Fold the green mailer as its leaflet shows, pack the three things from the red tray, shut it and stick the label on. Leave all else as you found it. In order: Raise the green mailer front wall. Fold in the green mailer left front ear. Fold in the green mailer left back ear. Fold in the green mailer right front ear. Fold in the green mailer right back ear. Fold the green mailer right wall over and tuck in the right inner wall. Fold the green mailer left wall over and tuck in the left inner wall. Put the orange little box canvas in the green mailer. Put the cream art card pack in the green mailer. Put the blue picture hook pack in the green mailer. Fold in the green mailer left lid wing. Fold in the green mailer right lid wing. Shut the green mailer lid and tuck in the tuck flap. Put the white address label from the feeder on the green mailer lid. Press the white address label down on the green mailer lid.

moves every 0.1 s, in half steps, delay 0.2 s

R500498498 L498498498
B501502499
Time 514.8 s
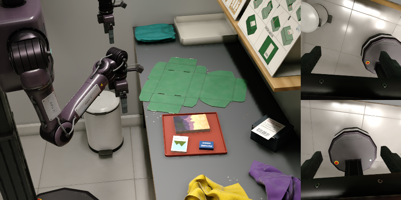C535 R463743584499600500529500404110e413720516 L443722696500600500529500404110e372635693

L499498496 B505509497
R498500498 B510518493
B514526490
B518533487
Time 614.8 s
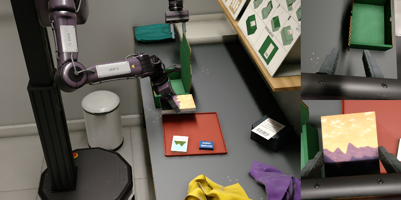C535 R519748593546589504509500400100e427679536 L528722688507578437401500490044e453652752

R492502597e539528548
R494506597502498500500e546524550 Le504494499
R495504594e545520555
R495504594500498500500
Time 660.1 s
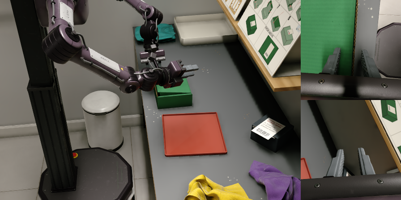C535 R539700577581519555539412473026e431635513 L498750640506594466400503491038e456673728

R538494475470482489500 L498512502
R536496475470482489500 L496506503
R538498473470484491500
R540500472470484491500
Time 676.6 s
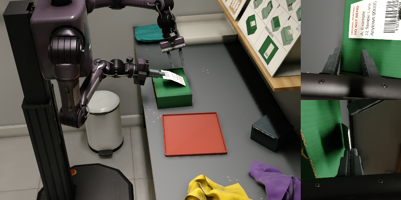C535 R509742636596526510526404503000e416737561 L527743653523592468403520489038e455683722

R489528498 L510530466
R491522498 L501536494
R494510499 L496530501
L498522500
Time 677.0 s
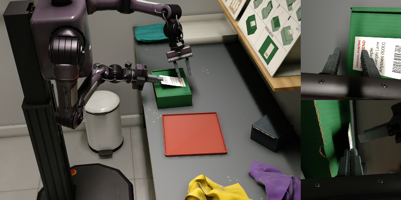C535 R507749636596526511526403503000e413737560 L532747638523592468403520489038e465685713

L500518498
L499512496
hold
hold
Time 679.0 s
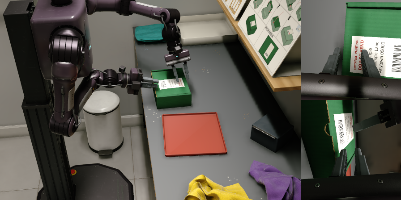C535 R502747626595527518526404505014e410737548 L529750639522592468403520489038e463687713

R511486406500474498500 L433522492499500506500e483488519
R513486406500476500500 L460528495499500504500
R513488406500476500500 L483526497
R507492428500480500500 L496516499
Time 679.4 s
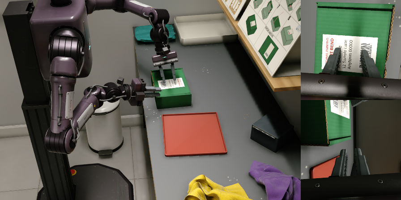C535 R504744605590526536524403510014e416728513 L513751637518593467402515489038e459685719

R502496465 L498512500
hold
hold
L500512500501500506500
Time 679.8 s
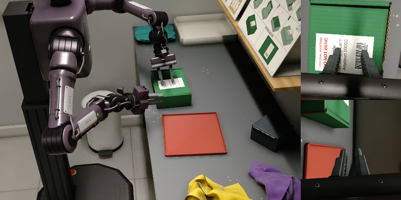C535 R505743593585526546523403512014e422708491 L512753637517593467402514489037e458686719

L500512500499500518500
L500510500497500527500e530494476
L498508500497500529500e534484475
L498508500498500521500e527484481
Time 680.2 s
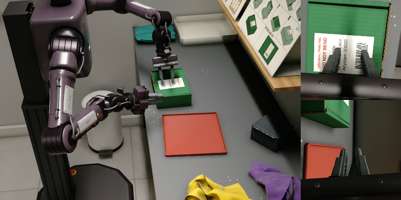C535 R505743593585526546523403512014e422709491 L513754637508594466401504489038e460686717

hold
L498510500501500504500
hold
hold
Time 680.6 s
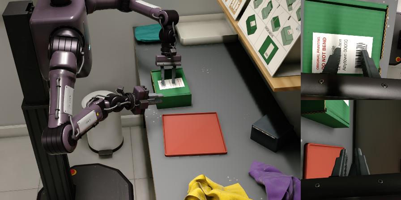C535 R505743593585526546523403512014e422709491 L513753637497594465401493489037e465682714

hold
hold
R502500500
hold
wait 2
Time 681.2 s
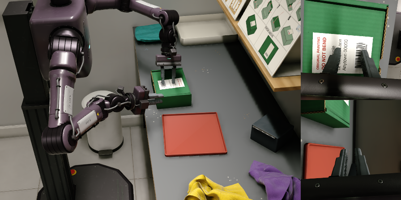C535 R506743593585526546523403512014e422709491 L513753637497594465401492489037e465682714

R501496486500500500536 L494474509e500468510
R504492469 L488442525e493432526
R503488463 L480438546e473428540
R499488464 L468458569e452438548
R499490464 L464468580e446454547
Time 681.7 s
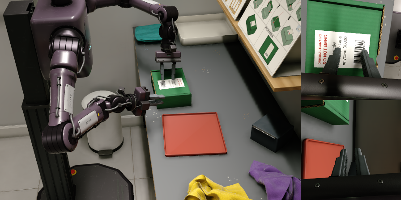C535 R507742589585526546523403512014e423705489 L512747639496594465401492489038e464675716

R502492467 L466472582
R502494479 L468474581
L466476582e437478534
L466474582e436476530
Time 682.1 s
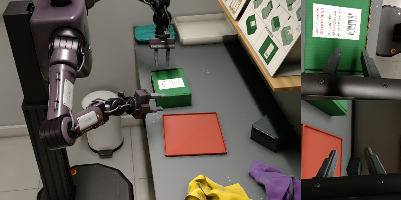C535 R507740581585526546523403512050e425695483 L505739656496594465401492489038e452665727

R498498500 L469474573e445490522
L480484544e469494510
L492496514e494498503
R500502498 Le504500501
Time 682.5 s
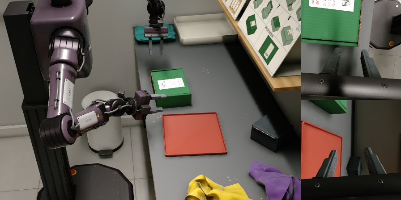C535 R507740580585526546523403512050e425694483 L499734674496594465401492489038e438662734

hold
hold
hold
hold
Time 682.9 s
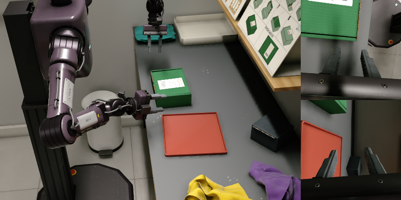C535 R507740580585526546523403512050e425694483 L498733675496594465401491489038e437661734

hold
R496500499 L500498498
hold
hold
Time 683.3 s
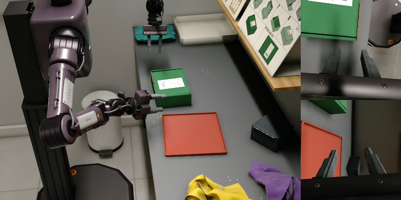C535 R507740580585526546523403512050e425694483 L498733675496594465401491489038e437661734

hold
hold
hold
hold
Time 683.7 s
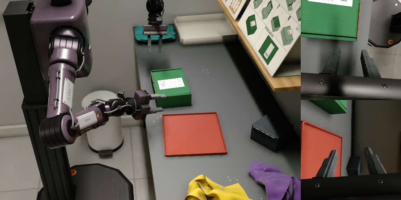C535 R507740580585526546523403512050e425694483 L498733675496594465401491489038e437661734

hold
hold
hold
hold
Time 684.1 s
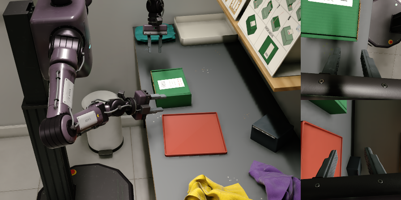C535 R507740580585526546523403512050e425694483 L498733675496594465401491489038e437661734

done
